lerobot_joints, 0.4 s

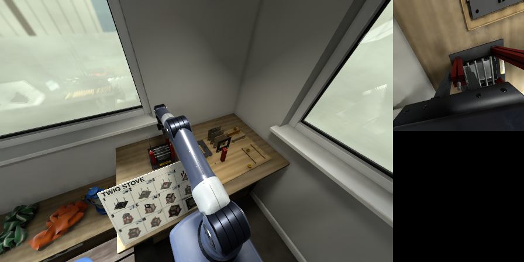R joints -2 77 25 0 77 -87, 731 27 119, 0 0 -100, -100 1 0, 36. Torso joints 583. Base. Camera 17 118 813, 66 -31 -69, -43 -90 0
{"j1.pos": -2.2, "j2.pos": 77.4, "j3.pos": 25.2, "j4.pos": 0.1, "j5.pos": 77.3, "j6.pos": -87.1, "grip.pos": 33, "t1.pos": 582.7, "forward.pos": 0.0, "left.pos": 0.0, "turn_left.pos": 0.0}

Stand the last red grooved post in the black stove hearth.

{"j1.pos": -2.2, "j2.pos": 74.0, "j3.pos": 25.5, "j4.pos": 0.1, "j5.pos": 80.5, "j6.pos": -87.1, "grip.pos": 33, "t1.pos": 582.8, "forward.pos": 0.0, "left.pos": 0.1, "turn_left.pos": 0.0}
